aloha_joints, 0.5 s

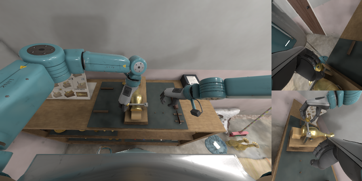R joints 109 61 -130 133 51 -33 41, 365 -173 202, 0 0 -100, 65 76 1, 16, tips 16 31 124, 24 62 125, 7 62 125. L joints 91 9 -102 88 -70 96 57, 363 50 209, 17 0 -98, 91 -39 16, 32, tips 16 -23 125, 24 -70 125, 6 -71 125. Torso joints 413. Base. Head 0 52. Camera 112 0 642, 61 0 -79, 0 -100 0
[1.595, 0.152, -1.779, 1.542, -1.227, 1.677, 1.002, 0.34, 0.016, -0.023, 0.125, 0.024, -0.070, 0.125, 0.006, -0.071, 0.125, 1.896, 1.061, -2.275, 2.322, 0.883, -0.577, 0.716, 0.17, 0.016, 0.031, 0.124, 0.024, 0.062, 0.125, 0.007, 0.062, 0.125, 0.413, 0.000, 0.000, 0.000, -0.001, 0.909]

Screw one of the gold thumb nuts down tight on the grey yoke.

[1.538, 0.511, -1.718, 1.800, -1.230, 1.121, 1.831, 0.34, 0.016, -0.023, 0.125, 0.024, -0.070, 0.125, 0.006, -0.071, 0.125, 1.889, 1.058, -2.275, 2.318, 0.876, -0.575, 0.719, 0.17, 0.015, 0.030, 0.124, 0.024, 0.062, 0.125, 0.007, 0.062, 0.125, 0.415, 0.000, 0.000, 0.000, -0.001, 0.909]
